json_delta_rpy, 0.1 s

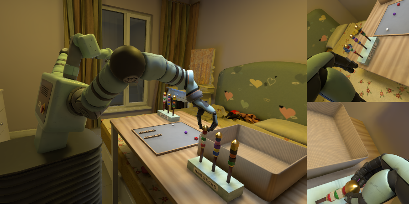R 421 -557 973, -1 0 -100, 30 -96 0, 19, tips 12 24 104, 17 56 105, 3 55 105. L 530 240 1077, 0 0 -100, -77 64 0, 81, tips 13 10 103, 18 -89 104, 3 -90 105. Base. Camera -140 -858 1209, 66 71 -23, 74 -67 5

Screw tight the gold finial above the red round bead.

{"right": {"rotation": {"roll": 0.0, "pitch": 0.0, "yaw": -8.3}, "grip": 0.05, "thumb": {"thumb_x": -0.5, "thumb_y": -2.0, "thumb_z": 1.0}, "index": {"index_x": 0.3, "index_y": 1.4, "index_z": 0.5}}, "left": {"position": {"x": 0.3, "y": -0.1, "z": -0.1}}}
